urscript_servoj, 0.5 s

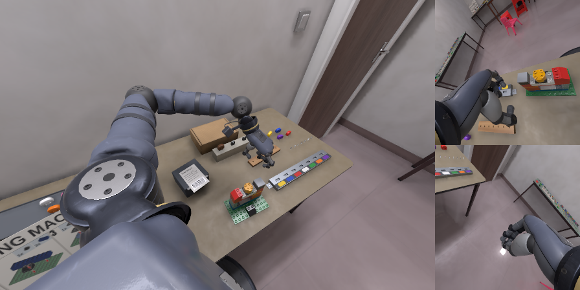R joints 92 97 -76 136 78 -73 41, 397 -361 265, 0 0 -100, 100 0 0, 0, tips 16 43 123, 24 52 125, 6 49 125, -10 42 60, -22 40 55. L joints 83 65 -89 112 110 -57 -43, 452 199 152, 0 0 -100, -15 99 0, 31, tips 16 -16 108, 15 -80 112, 6 -43 74, -10 -40 66, -21 -39 60. Torso joints 628. Base. Head 46 46. Camera 106 58 601, 49 50 -72, 72 -70 0
servoj([1.6144, 1.6971, -1.3200, 2.3705, 1.3662, -1.2774, 0.7141]) # right
rq_move(255) # right
set_thumb([0.016, 0.043, 0.123]) # right
set_index([0.024, 0.052, 0.125]) # right
set_middle([0.006, 0.049, 0.125]) # right
set_ring([-0.010, 0.042, 0.060]) # right
set_little([-0.022, 0.040, 0.055]) # right
servoj([1.4493, 1.1385, -1.5539, 1.9526, 1.9116, -0.9943, -0.7439]) # left
rq_move(173) # left
set_thumb([0.016, -0.016, 0.108]) # left
set_index([0.015, -0.080, 0.112]) # left
set_middle([0.006, -0.043, 0.074]) # left
set_ring([-0.010, -0.040, 0.066]) # left
set_little([-0.021, -0.039, 0.060]) # left
set_torso([0.628])
set_base([0.000, 0.000, 0.0000])
set_head([0.8002, 0.8000])

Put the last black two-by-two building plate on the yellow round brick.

servoj([1.6097, 1.6958, -1.3152, 2.3690, 1.3669, -1.2778, 0.7140]) # right
set_thumb([0.016, 0.045, 0.123]) # right
set_index([0.024, 0.050, 0.125]) # right
set_middle([0.006, 0.048, 0.124]) # right
set_little([-0.021, 0.040, 0.055]) # right
servoj([1.4948, 1.1117, -1.6445, 1.8277, 1.7633, -0.8377, -0.4359]) # left
rq_move(185) # left
set_thumb([0.016, -0.018, 0.106]) # left
set_index([0.016, -0.077, 0.108]) # left
set_middle([0.006, -0.044, 0.075]) # left
set_base([0.000, 0.000, -0.0002])
set_head([0.7987, 0.8000])
